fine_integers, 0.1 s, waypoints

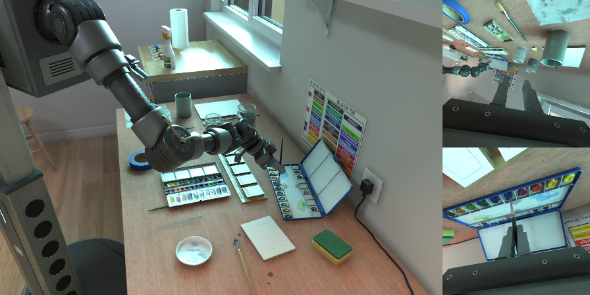R 468 -658 84, 41 -58 -71, 81 58 0, 6. L 582 104 222, 12 -87 -47, 98 18 -9, 26. Base. Camera -455 -1044 786, 70 48 -53, 57 -82 0
46763,-65838,8439,11008,21348,-4549,634,58173,10421,22222,13593,17309,-9205,2633,0,0,0

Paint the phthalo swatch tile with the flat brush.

46436,-66063,8329,10979,21412,-4582,0,58194,10381,22208,13519,17242,-9110,2633,-22,0,9
